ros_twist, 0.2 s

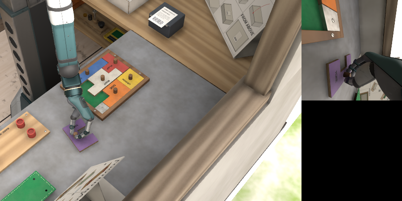R 558 -267 29, 16 -63 -76, 97 25 0, 11, tips 15 32 125, 24 59 126, 6 57 125. Base. Camera 1254 -688 1311, -39 45 -80, 69 72 7

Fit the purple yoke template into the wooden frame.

twist: {linear: {x: 0.000, y: 0.000, z: 0.004}, angular: {x: 0.00, y: 0.00, z: 0.00}}
gripper: {position: 0.000}
thumb: {thumb_x: 0.000, thumb_y: 0.017, thumb_z: -0.007}
index: {index_x: -0.003, index_y: -0.010, index_z: -0.007}
middle: {middle_x: 0.000, middle_y: -0.007, middle_z: -0.008}
cmd_vel: {linear: {x: 0.000, y: 0.000}, angular: {z: 0.00}}
